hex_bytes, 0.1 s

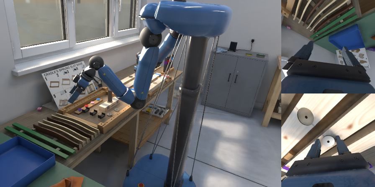R 35 740 2000, 0 100 0, -85 0 -53, 51. L -327 509 1031, -57 82 -12, 21 0 -98, 94. Base. Camera 790, 3 41 91, 100 -7 0

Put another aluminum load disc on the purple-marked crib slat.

7FF7FC7C080080080073B800800800800800800000800800800
